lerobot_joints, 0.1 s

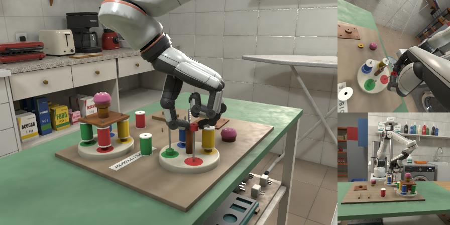R joints -26 19 93 -59 131 114, 469 126 106, -1 -1 -100, -70 -71 1, 6, tips 24 46 155, 25 83 156, 9 62 96, -14 59 85, -30 57 77. Torso joints 370. Camera 157 641 339, 57 -76 -30, -81 -59 -2
{"j1.pos": -25.6, "j2.pos": 18.5, "j3.pos": 93.5, "j4.pos": -59.5, "j5.pos": 130.8, "j6.pos": 113.6, "grip.pos": 4, "thumb_x.pos": 24.4, "thumb_y.pos": 45.7, "thumb_z.pos": 154.6, "index_x.pos": 25.4, "index_y.pos": 83.5, "index_z.pos": 156.3, "middle_x.pos": 9.5, "middle_y.pos": 62.2, "middle_z.pos": 95.8, "ring_x.pos": -13.8, "ring_y.pos": 58.9, "ring_z.pos": 85.2, "little_x.pos": -30.4, "little_y.pos": 57.4, "little_z.pos": 77.0, "t1.pos": 370.3}

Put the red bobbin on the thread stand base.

{"j1.pos": -25.6, "j2.pos": 18.7, "j3.pos": 93.9, "j4.pos": -58.7, "j5.pos": 129.8, "j6.pos": 114.4, "grip.pos": 0, "thumb_x.pos": 24.9, "thumb_y.pos": 48.9, "thumb_z.pos": 153.6, "index_x.pos": 25.3, "index_y.pos": 80.6, "index_z.pos": 154.9, "middle_x.pos": 9.4, "middle_y.pos": 62.3, "middle_z.pos": 96.0, "ring_x.pos": -13.9, "ring_y.pos": 58.9, "ring_z.pos": 85.4, "little_x.pos": -30.0, "little_y.pos": 57.8, "little_z.pos": 76.5, "t1.pos": 370.3}
